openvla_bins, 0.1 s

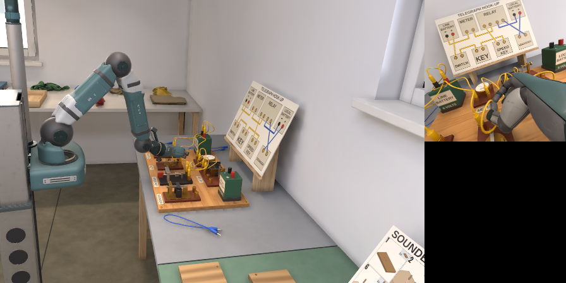R -149 62 1802, 18 23 96, 97 14 -21, 0, tips 18 37 107, 19 54 109, 6 43 68. Base. Camera 755, 7 -94 -33

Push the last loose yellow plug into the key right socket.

128 130 129 128 128 128 0 128 130 126 128 126 126 128 128 127 128 128 128
